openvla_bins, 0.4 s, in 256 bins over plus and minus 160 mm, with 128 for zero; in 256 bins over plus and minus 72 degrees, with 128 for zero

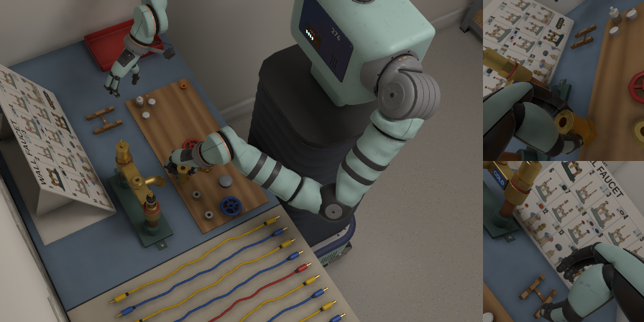R -301 -191 1614, -9 51 85, -76 52 -40, 45, tips 12 10 104, 21 68 105, 5 68 105. L -149 25 1592, -10 51 86, 98 19 0, 25, tips 13 -20 104, 20 -58 105, 6 -57 105. Base. Camera 1458, 9 -51 -86

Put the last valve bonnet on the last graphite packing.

128 128 128 128 128 128 142 128 128 128 128 128 128 128 128 128 124 113 64 129 125 123 31 128 128 128 128 128 128 128 128 128 128 128 128
